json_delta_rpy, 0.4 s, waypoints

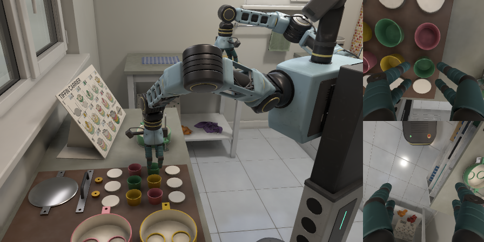R 473 47 302, 0 0 -100, 0 100 0, 112, tips 19 -66 131, 19 66 131, -19 66 131, -19 -66 131. L 288 488 66, 0 0 -100, 93 -36 0, 47, tips 18 31 131, 19 -32 131, -19 -31 131, -19 31 131. Base. Camera -473 869 636, 75 -49 -44, -53 -84 2

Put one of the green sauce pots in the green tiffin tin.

{"right": {"position": {"x": 0.0, "y": 0.0, "z": -0.1}}, "left": {"position": {"x": 2.4, "y": 0.0, "z": -24.5}, "rotation": {"roll": 0.4, "pitch": 0.2, "yaw": 0.0}, "index": {"index_x": 0.0, "index_y": -0.5, "index_z": -0.1}, "middle": {"middle_x": 0.0, "middle_y": -0.4, "middle_z": -0.2}, "ring": {"ring_x": 0.0, "ring_y": 0.0, "ring_z": -0.1}}, "base": {"forward": -0.1, "left": 0.1, "turn_left": 0.0}}
